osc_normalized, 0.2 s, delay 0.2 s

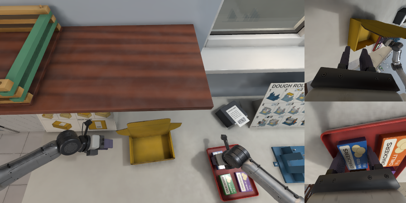R 291 -366 21, 0 0 -100, 17 -99 0, 57. L 344 210 159, 8 -64 -77, 10 -76 64, 28. Base. Head 0 63. Camera 223 0 846, 45 0 -89, 0 -100 0

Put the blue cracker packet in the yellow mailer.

[0.003, -0.001, 0.000, 0.000, 0.000, 0.000, -0.17, 0.000, 0.000, 0.000, 0.000, 0.000, 0.000, 0.40, 0.000, 0.000, 0.000, 0.000, 0.000]
